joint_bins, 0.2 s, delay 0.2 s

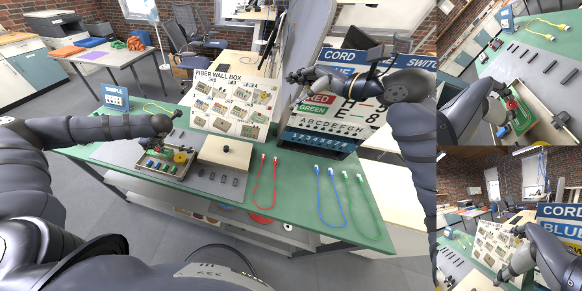R joints 56 44 -31 108 -107 58 -131, 586 -115 333, 12 75 -65, 95 11 30, 96, tips 15 -12 123, 21 106 124, 4 106 125, -13 107 122, -28 104 102. L joints 83 61 -101 114 51 -100 129, 477 366 58, -1 0 -100, -28 -96 0, 19, tips 15 -30 124, 23 -64 125, 6 -64 125, -10 -40 61, -21 -40 55. Torso joints 705. Base. Camera 126 16 563, 64 14 -76, 21 -98 0

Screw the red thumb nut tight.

128 128 128 128 128 128 128 255 128 128 128 128 128 128 128 128 128 128 128 128 128 128 128 126 155 127 133 120 191 49 10 129 126 127 127 129 127 127 129 127 128 128 127 128 127 127 128 128 128 128
